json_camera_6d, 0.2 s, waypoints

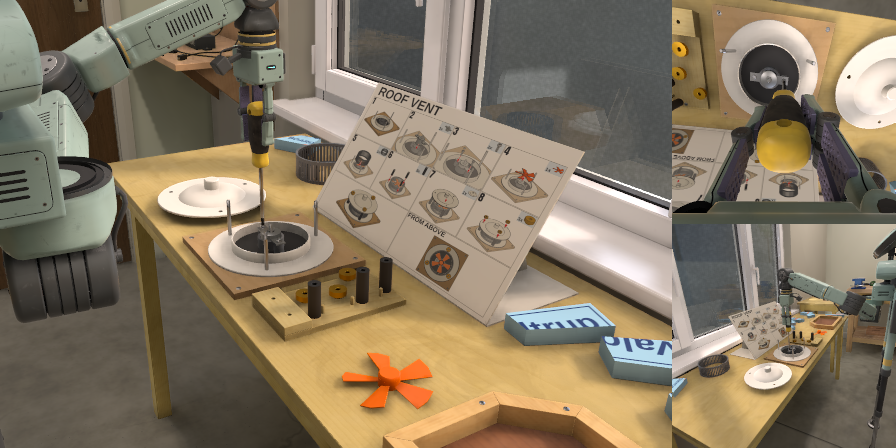R -134 -163 1218, -1 91 41, -61 -33 72, 35. Base. Camera 568, 1 -92 -40
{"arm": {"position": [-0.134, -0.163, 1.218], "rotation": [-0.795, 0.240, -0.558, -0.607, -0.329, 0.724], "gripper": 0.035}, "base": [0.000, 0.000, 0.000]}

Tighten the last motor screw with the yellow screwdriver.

{"arm": {"position": [-0.134, -0.161, 1.220], "rotation": [-0.801, 0.236, -0.551, -0.599, -0.331, 0.729], "gripper": 0.026}, "base": [0.000, 0.000, 0.000]}
